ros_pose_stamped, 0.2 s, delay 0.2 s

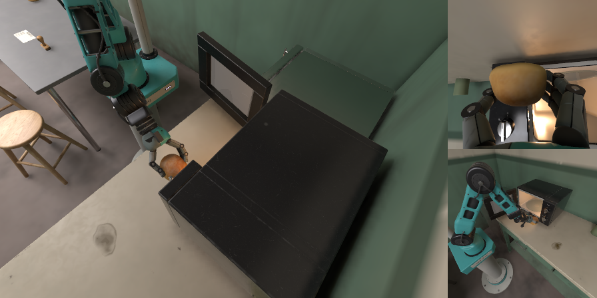R 513 -195 987, 76 -9 -64, 11 99 -1, 65, tips 0 -43 122, 19 37 123, 0 37 123, -19 35 123. Camera 815 -366 1613, -30 43 -85, 77 64 5
pose: {position: {x: 0.5134, y: -0.1949, z: 0.9871}, orientation: {x: 0.049, y: 0.904, z: -0.027, w: 0.425}}
gripper: {position: 0.0648}
thumb: {thumb_x: 0.0000, thumb_y: -0.0429, thumb_z: 0.1221}
index: {index_x: 0.0193, index_y: 0.0365, index_z: 0.1231}
middle: {middle_x: 0.0000, middle_y: 0.0367, middle_z: 0.1231}
ring: {ring_x: -0.0193, ring_y: 0.0348, ring_z: 0.1232}

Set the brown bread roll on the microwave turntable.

pose: {position: {x: 0.5395, y: -0.1023, z: 0.9878}, orientation: {x: -0.015, y: 0.905, z: 0.008, w: 0.425}}
gripper: {position: 0.0612}
thumb: {thumb_x: 0.0000, thumb_y: -0.0409, thumb_z: 0.1222}
index: {index_x: 0.0193, index_y: 0.0357, index_z: 0.1230}
middle: {middle_x: 0.0000, middle_y: 0.0352, middle_z: 0.1230}
ring: {ring_x: -0.0193, ring_y: 0.0345, ring_z: 0.1231}
